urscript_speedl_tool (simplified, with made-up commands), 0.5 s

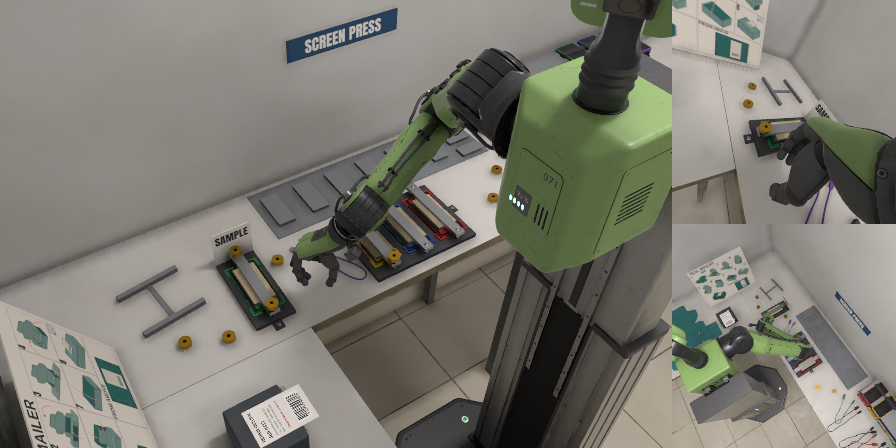R -44 1042 899, 6 100 -4, -96 7 27, 34, tips 15 22 124, 24 71 126, 6 72 125, -10 40 66. Base. Camera 1128, 0 70 71, 100 1 0

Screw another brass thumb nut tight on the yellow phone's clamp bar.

speedl(in_tool([0.000, 0.000, 0.000, 0.00, 0.00, 0.00]), a=5)
rq_move(164)
set_thumb([0.000, 0.000, 0.000])
set_index([0.000, 0.000, 0.000])
set_middle([0.000, 0.000, 0.000])
set_ring([0.000, 0.000, 0.000])
set_base([0.109, 0.000, 0.000])
